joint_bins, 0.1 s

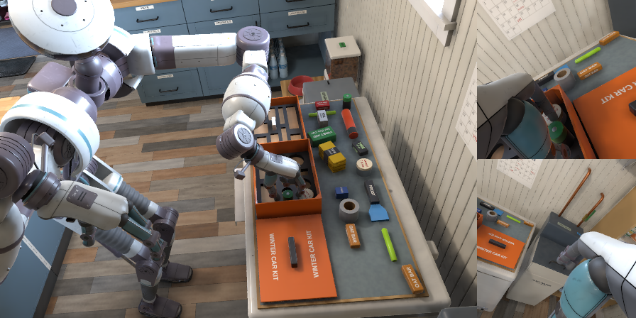R joints 16 76 63 129 91 -106 27, 426 -503 418, 0 -1 -100, 100 0 0, 119, tips 21 -14 152, 30 130 154, 6 130 155. L joints 110 24 -95 115 39 -94 107, 678 -72 75, 9 -4 -99, -97 -23 -8, 27, tips 22 -25 153, 22 -91 155, 9 -54 90. Torso joints 438. Base. Camera 801 -865 1018, -22 69 -69, 97 19 -13

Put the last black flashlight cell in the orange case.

128 128 128 128 128 128 128 255 128 128 128 128 128 128 128 128 128 129 128 128 128 129 128 128 58 128 128 128 128 128 128 128 128 128 128 128 128 128
